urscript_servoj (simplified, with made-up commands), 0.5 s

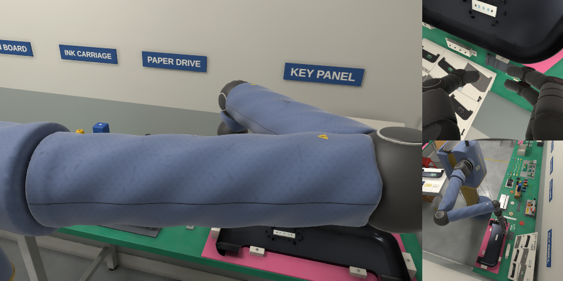R joints 108 78 -113 124 -73 -31 25, 682 -566 115, 47 -26 -84, -21 90 -39, 48, tips 0 -36 159, 15 34 161, -15 35 161. Torso joints 644. Base. Camera -143 -681 680, 84 29 -45, 33 -94 2
servoj([1.8842, 1.3585, -1.9717, 2.1609, -1.2824, -0.5483, 0.4291])
rq_move(174)
set_thumb([0.000, -0.036, 0.159])
set_index([0.015, 0.034, 0.161])
set_middle([-0.015, 0.035, 0.161])
set_torso([0.644])
set_base([0.000, 0.000, 0.0000])

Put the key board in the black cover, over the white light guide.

servoj([1.9163, 1.2001, -1.9876, 1.9792, -1.3244, -0.2052, -0.2839])
rq_move(173)
set_index([0.015, 0.035, 0.161])
set_base([0.000, 0.000, 0.0001])
